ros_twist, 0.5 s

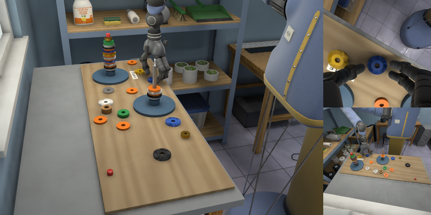R 595 -367 38, 0 0 -100, -57 82 0, 60, tips 0 -42 167, 15 40 169, -15 41 169. Base. Camera 731 975 668, -11 -85 -51, -99 12 2

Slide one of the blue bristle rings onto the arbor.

twist: {linear: {x: 0.000, y: -0.002, z: -0.021}, angular: {x: 0.00, y: 0.00, z: 0.00}}
gripper: {position: 0.051}
thumb: {thumb_x: 0.000, thumb_y: 0.009, thumb_z: -0.011}
index: {index_x: 0.000, index_y: -0.010, index_z: -0.016}
middle: {middle_x: 0.000, middle_y: -0.012, middle_z: -0.016}
cmd_vel: {linear: {x: 0.000, y: 0.000}, angular: {z: 0.000}}
